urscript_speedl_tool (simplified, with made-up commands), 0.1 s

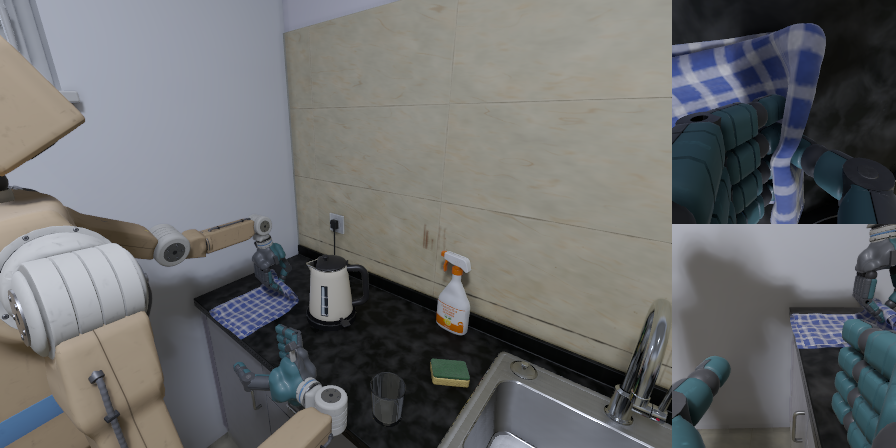R -214 630 707, -70 7 71, 71 0 70, 109, tips 0 -69 181, 43 66 184, 14 66 184, -14 66 184, -43 66 184. L -254 657 1144, 15 98 12, 79 -19 58, 0, tips 0 14 177, 43 -8 183, 14 -8 183, -14 -8 183, -43 -7 183. Camera 1515, -1 34 94, 100 3 0

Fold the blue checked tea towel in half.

right: speedl(in_tool([0.000, 0.000, 0.000, 0.00, 0.00, 0.00]), a=5)
right: rq_move(75)
right: set_thumb([0.000, 0.000, 0.000])
right: set_index([0.000, 0.000, 0.000])
right: set_middle([0.000, 0.000, 0.000])
right: set_ring([0.000, 0.000, 0.000])
right: set_little([0.000, 0.000, 0.000])
left: speedl(in_tool([0.002, 0.016, -0.006, -0.05, -0.02, 0.00]), a=5)
left: rq_move(255)
left: set_thumb([0.000, 0.042, 0.023])
left: set_index([0.000, -0.038, 0.011])
left: set_middle([0.000, -0.032, 0.011])
left: set_ring([0.000, -0.032, 0.011])
left: set_little([0.000, -0.046, 0.011])
